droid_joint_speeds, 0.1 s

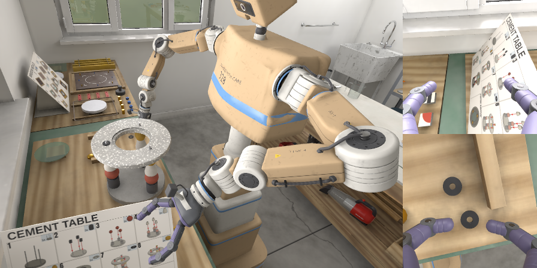R joints 68 52 -123 82 -29 -17 -137, 367 -439 807, 22 -6 -97, -25 -97 0, 41, tips 0 -29 130, 0 29 130. L joints 109 67 -132 118 -18 -40 -153, 516 380 1103, 81 0 -58, -1 -100 0, 98, tips 0 58 146, 0 -57 146. Torso joints 639. Base. Camera 572 700 1634, -38 -72 -59, -91 41 8

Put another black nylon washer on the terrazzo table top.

[-0.12, -0.09, 0.00, -0.16, 0.11, 0.04, -0.02, 0.67, 0.000, 0.000, 0.000, 0.000, 0.000, 0.000, 0.00, 0.00, 0.00, 0.00, 0.00, 0.00, 0.00, 0.22, 0.000, 0.000, 0.000, 0.000, 0.000, 0.000, 0.000, 0.000, 0.000, 0.00]
